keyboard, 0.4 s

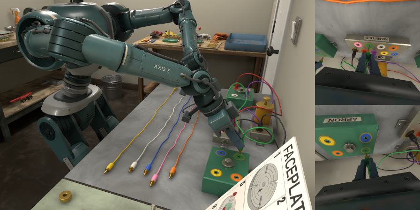R 220 383 555, 60 80 -9, 15 -1 99, 11. L 226 408 771, 51 80 -32, 54 0 84, 12. Base. Camera 484, 0 44 90, 100 0 0

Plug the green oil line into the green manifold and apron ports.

R> a1 f16 s1 x11 L> d1 f17 w2 x12
